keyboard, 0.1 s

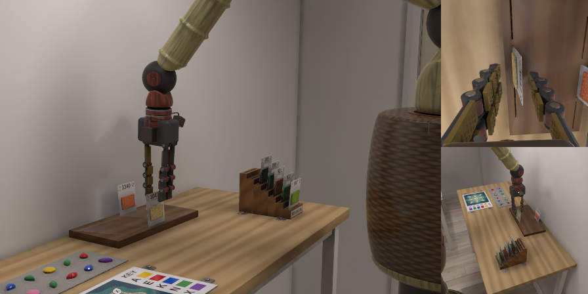R -152 366 1537, -3 100 2, -85 -4 52, 36. Camera 1268, 0 16 99, 100 -1 0

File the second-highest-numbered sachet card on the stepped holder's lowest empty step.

> d1 f1 x36
